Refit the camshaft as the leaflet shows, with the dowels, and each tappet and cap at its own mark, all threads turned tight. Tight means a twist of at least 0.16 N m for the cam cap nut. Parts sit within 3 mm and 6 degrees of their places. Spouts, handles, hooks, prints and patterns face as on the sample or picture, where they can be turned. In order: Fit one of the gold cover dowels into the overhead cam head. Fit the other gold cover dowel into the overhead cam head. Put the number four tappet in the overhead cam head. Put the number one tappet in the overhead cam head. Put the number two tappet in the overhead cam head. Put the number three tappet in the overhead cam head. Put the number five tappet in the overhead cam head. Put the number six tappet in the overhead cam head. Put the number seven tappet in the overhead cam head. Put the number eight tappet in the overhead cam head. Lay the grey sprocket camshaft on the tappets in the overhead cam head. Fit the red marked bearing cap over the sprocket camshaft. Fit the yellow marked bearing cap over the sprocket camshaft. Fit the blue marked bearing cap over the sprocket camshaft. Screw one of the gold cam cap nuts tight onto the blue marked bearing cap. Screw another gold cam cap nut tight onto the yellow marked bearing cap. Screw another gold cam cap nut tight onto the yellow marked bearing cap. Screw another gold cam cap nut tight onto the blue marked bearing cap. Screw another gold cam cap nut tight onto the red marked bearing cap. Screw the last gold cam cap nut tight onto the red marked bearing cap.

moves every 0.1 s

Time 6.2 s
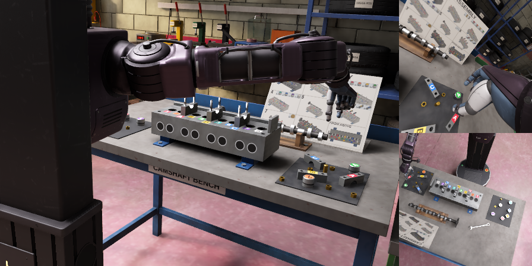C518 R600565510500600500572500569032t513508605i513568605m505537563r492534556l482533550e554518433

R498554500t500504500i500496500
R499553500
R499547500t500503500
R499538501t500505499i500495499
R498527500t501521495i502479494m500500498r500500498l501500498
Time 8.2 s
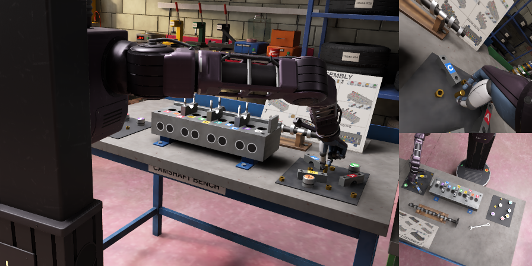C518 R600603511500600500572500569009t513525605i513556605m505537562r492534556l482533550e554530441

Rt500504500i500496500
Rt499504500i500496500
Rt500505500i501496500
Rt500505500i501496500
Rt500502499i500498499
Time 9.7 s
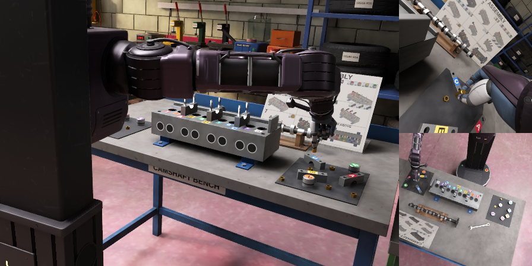C518 R588585513500600500548500588001t513530604i513551605m506537556r492533550l482533545e554525432

R449456511500464500500
R448457511500464501500m500501498r500501498l500501499
R448457511500464501500e499487504
R449460511500465501500
R451473511500469500500
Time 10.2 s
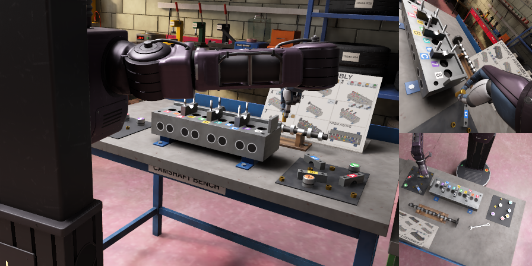C518 R564565519500600500491500600001t513530604i513551605m506538553r492534548l482534544e554520431

R455491509499475500500
R471515506499486501500t502511496r499501499l500501499
R488532502500495501500
R498534500
R500526499
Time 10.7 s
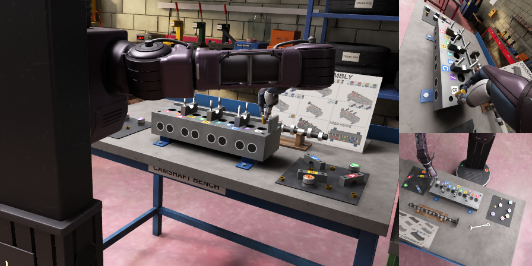C518 R552570521500600500468500595001t513530604i513551605m506538553r491535547l482535543e554522435

R499513500500500500500
hold
hold
hold
R499500499501500500500
R500501498501500501500
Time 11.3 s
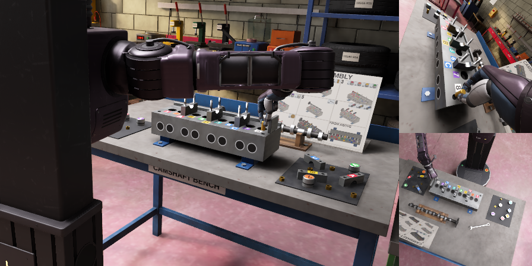C518 R552575521500600500468500595001t513530604i513551605m506538553r491535547l482535543e554523435

R500503498
R499504499
R499505500
R499505500
R499504500
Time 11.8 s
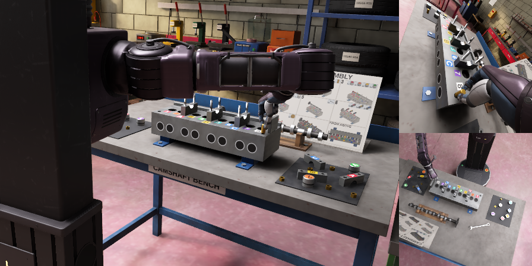C518 R552577521499600500468499595001t513530604i513551605m506538553r491535547l482535543e554524435

R498504499
R498503499
R499502500
R499502500
hold
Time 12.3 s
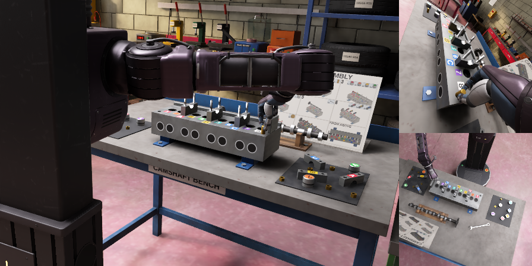C518 R552578521499600501468499595001t513530604i513550605m506538553r491535547l482535543e554524435

hold
R499500500
hold
hold
R499500500
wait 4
Rt501508498i501493498r500501500
R499501500t500502499i500498499r500501500
Rt500499500i500501500r500499500
Rt500497500i500503500r500499500
R499500500t500494500i500505500
R499497499t500482500i500517501m500501503r500499503l501498502
R499492499t500484500i500513501m500500505r500499506l500498505
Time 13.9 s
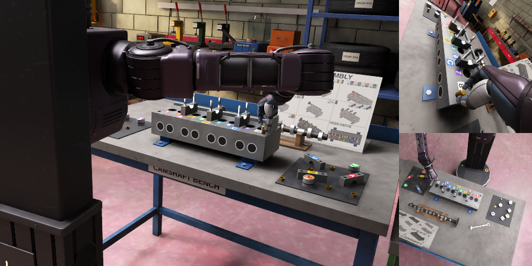C518 R552578521499600500468499595012t513523604i513558605m506538553r491534548l482534543e554524435

R499487500500502500500t500489500i500509500l500499503
R497484500500511500500m500500505r500500503l500500502
R496485499500521500500m500499504r500500502l500500501
R495487498500527499500m500499504r500500502
R494488497500530499500l500500501
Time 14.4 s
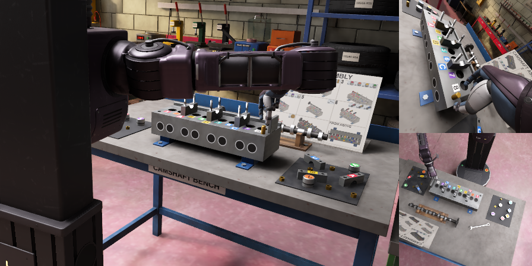C518 R552572520499600500491500600027t513512604i513567605m506537561r492533554l482533547e554522431

R493490497500532500500l501500501
R492490496500532500500r500500501l501500501
R493490496500529500500l500500501
R493491497500524500500l500500502
R495494498500515500500
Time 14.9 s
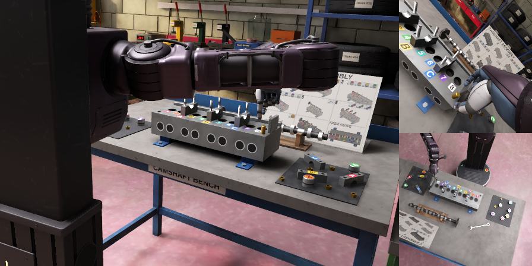C518 R549567518500600501539500592027t513512604i513567605m506537562r492533555l482533549e554520430

hold
hold
hold
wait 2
Rt513505501i500509500m499500506r500500501
Rt535524494i502527495m498509527r500500513l500499505
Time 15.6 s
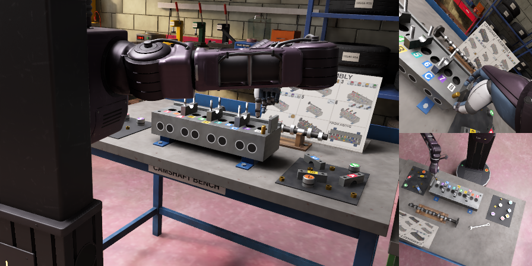C518 R548567518500600500544500590027t515512605i513568605m505537563r492533555l482533550e554520431

Rt544543481i505540488m497545543r497522540l497507525
Rt532557467i507542478m498582525r494565540l489536537
Rt505555461i507526484m500583497r494583516l484562522
Rt488538473i505512490r497566491l485562499
Rt486520486i503505496m501512492l494532491
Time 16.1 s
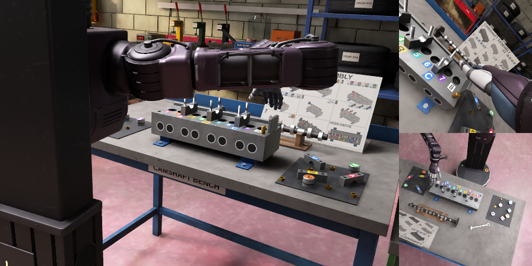C518 R548567518500600500544500590027t555580566i521616586m503624591r486609593l467587584e554520431

Rt495504498i501486509m500493505l499511492
Rt499491509i497443512m500458518r501482511l501495503
Rt495481517i495420486m501421498r504436510l506465509
Rt485474519i496436459m501421464r505416478l514437491
Rt481480513i498470459m500449451r504437454l514443467
